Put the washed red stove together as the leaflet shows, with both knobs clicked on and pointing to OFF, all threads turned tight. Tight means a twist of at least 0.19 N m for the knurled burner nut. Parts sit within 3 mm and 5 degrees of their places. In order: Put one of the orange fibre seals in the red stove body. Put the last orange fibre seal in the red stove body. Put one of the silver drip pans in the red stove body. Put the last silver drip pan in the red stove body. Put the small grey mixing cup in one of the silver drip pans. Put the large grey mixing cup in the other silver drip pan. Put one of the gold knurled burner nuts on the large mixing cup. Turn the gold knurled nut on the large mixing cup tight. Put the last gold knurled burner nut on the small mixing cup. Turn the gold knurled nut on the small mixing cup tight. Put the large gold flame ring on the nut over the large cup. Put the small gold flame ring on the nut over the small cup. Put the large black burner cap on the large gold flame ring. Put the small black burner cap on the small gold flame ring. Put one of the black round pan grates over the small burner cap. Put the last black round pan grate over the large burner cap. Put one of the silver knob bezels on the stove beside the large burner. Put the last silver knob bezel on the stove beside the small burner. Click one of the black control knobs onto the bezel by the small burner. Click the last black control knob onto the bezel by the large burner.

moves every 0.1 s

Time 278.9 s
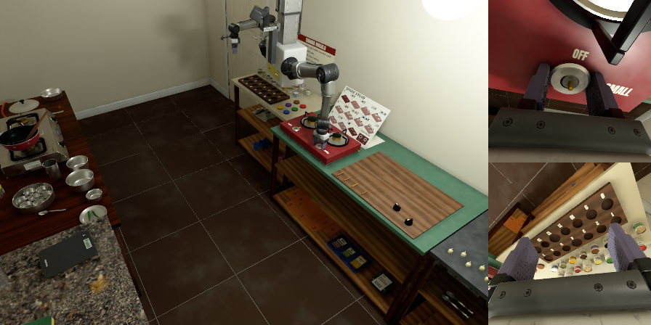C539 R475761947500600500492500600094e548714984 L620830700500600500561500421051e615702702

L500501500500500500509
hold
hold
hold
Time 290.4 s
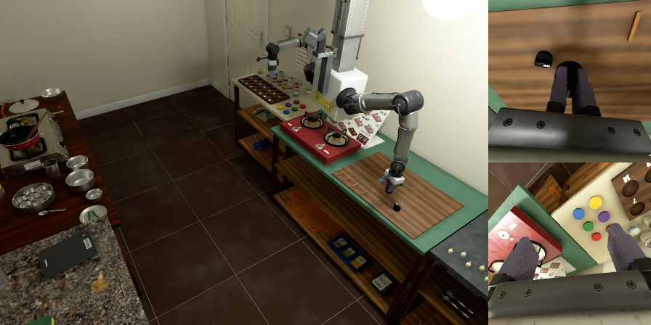C539 R546761833500600500492500600094e619714870 L693815583499600500464500593011e685688594

L493494511500481500500
L496497506501490500500
L499499502
hold
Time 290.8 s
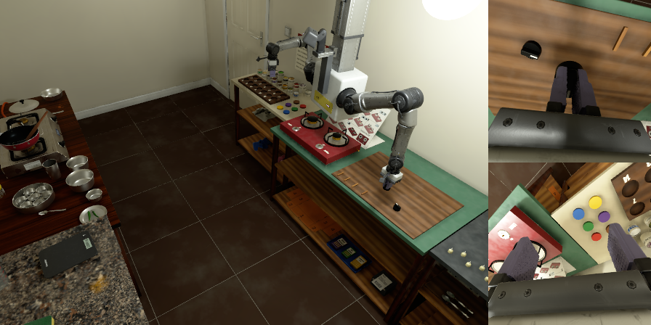C539 R546761833500600500492500600094e619714870 L691814586500600500448500585011e684686595

hold
B500498500
B501493500
B503485500
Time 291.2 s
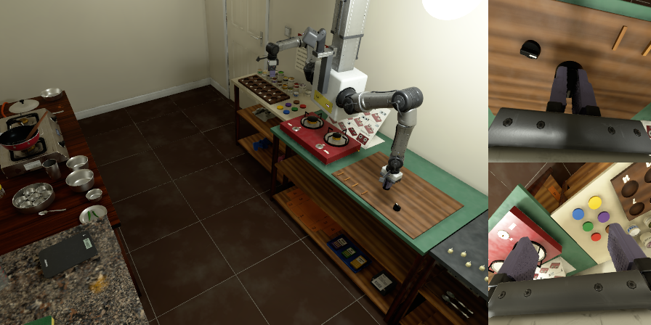C539 R545761834500600500492500600094e618714871 L690813587500600500448500585011e683687596

B505476500
B506468500
B507461501
B508455501
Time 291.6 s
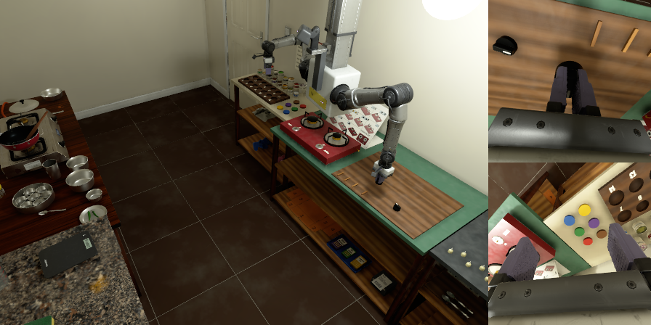C539 R538761846500600500492500600094e612714882 L683814600500600500448500585011e677687607

B509448501
B511443500
B512438501
B512434501
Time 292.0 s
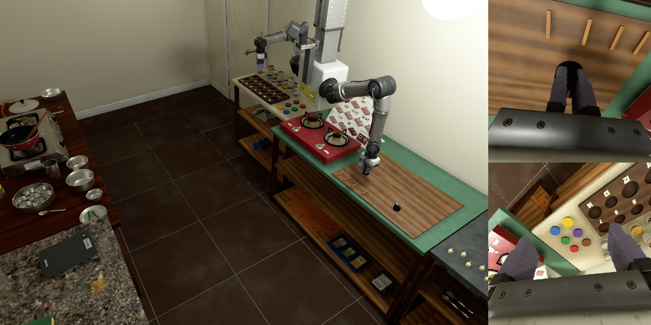C539 R524761867500600500492500600094e599714902 L669814621500600500448500585011e664687627

B512431501
B513429501
B513428501
B513427501
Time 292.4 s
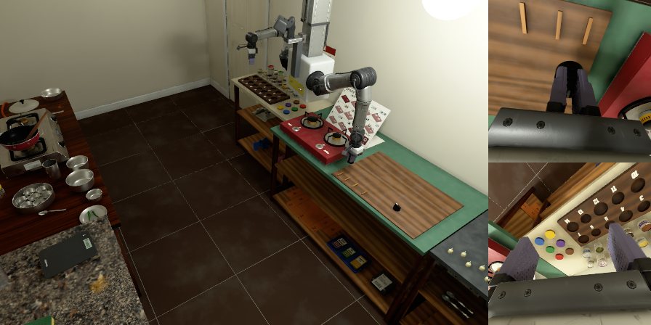C539 R508761893500600500492500600094e583714927 L654814647500600500447500585011e649687653

B513428500
B513430501
B512433501
B511436501
